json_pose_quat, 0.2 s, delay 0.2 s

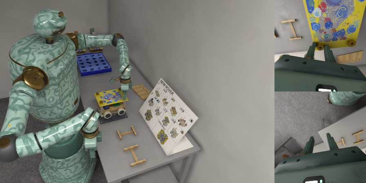R 373 -368 222, 1 0 -100, -26 97 0, 42. L 435 121 176, 0 0 -100, -16 99 0, 30. Base. Camera 602 -930 1008, -6 80 -59, 99 12 6
{"right": {"position": [0.373, -0.368, 0.222], "rotation": [0.004, -0.131, 0.991, 0.001], "gripper": 0.042}, "left": {"position": [0.435, 0.121, 0.176], "rotation": [0.001, -0.081, 0.997, -0.002], "gripper": 0.030}, "base": [0.000, 0.000, 0.000]}

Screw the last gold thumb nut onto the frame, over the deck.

{"right": {"position": [0.373, -0.368, 0.223]}, "left": {"position": [0.436, 0.121, 0.176], "rotation": [0.001, -0.329, 0.944, -0.001]}}
